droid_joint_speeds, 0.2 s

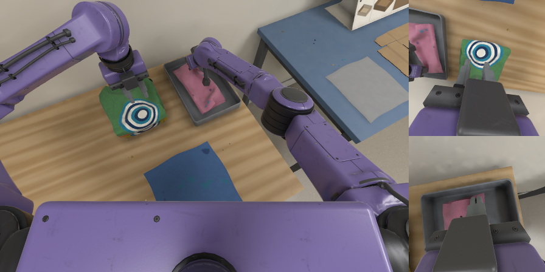R joints 69 -7 96 29 -106 -44 27, 728 47 28, 56 28 -78, 46 -89 0, 2. L joints 75 54 112 118 -48 -128 -45, 440 190 202, 0 0 -100, -46 89 0, 30. Torso joints 745. Base. Head 0 66. Camera 110 0 657, 41 0 -91, 0 -100 0

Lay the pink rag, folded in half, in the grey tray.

[0.00, 0.01, -0.01, 0.03, -0.01, -0.01, 0.02, 0.97, 0.00, 0.00, 0.00, 0.00, 0.00, 0.00, 0.00, 0.68, 0.000, 0.000, 0.000, 0.00, 0.00, 0.00]
